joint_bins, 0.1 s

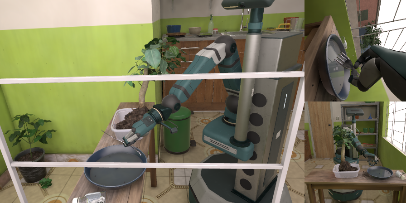R joints -85 19 108 -19 -38, 132 659 74, 42 57 -71, -41 81 41, 0, tips 17 36 106, 19 55 107, 6 44 65. Torso joints 218. Camera -433 998 509, 71 -60 -38, -66 -75 -4

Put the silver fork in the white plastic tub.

132 122 140 113 132 0 128 128 128 128 128 128 128 128 128 128
